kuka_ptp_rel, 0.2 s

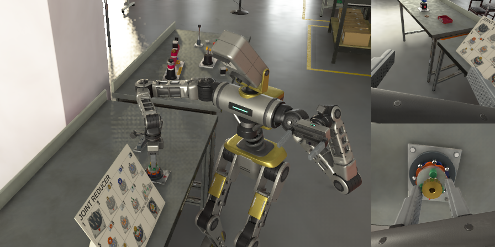R joints 80 63 -85 118 -96 89 101, 384 -253 898, 0 0 -100, -72 -70 0, 36. L joints 16 58 53 143 -101 96 17, 342 357 1210, 95 -11 -29, -14 -98 -10, 110. Torso joints 388. Base. Camera 1437 781 1951, -67 -54 -50, -64 77 2

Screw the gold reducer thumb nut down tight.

R: GRIP(20.6)
